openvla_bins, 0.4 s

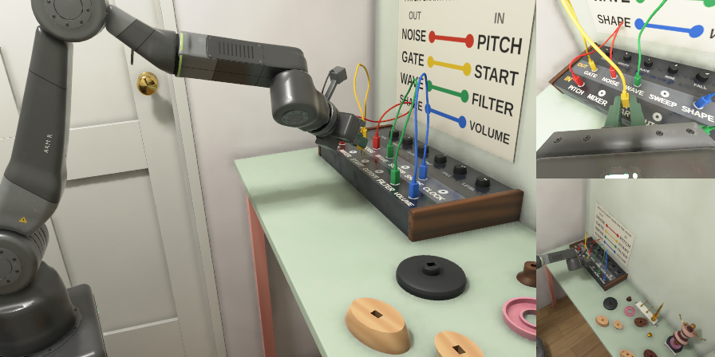R 189 -79 925, 65 26 71, 68 23 -70, 12. Base. Camera 401, -8 -92 -38

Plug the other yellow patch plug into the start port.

136 130 136 136 131 119 0 128 128 128
